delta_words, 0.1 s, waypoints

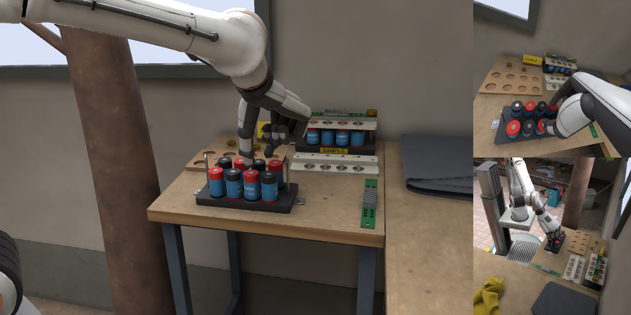R 24 330 784, -19 97 16, 69 1 72, 21, tips 21 37 177, 22 97 178, 9 62 102, -14 58 92, -30 56 84. Base. Camera 438, -3 39 92, 100 7 0

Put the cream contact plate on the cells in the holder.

R right 26 up 2 away 23 tipnear 5 ccw 4 tipright 7t500500500i500500500m499500503r500500500l501500500 B500500500
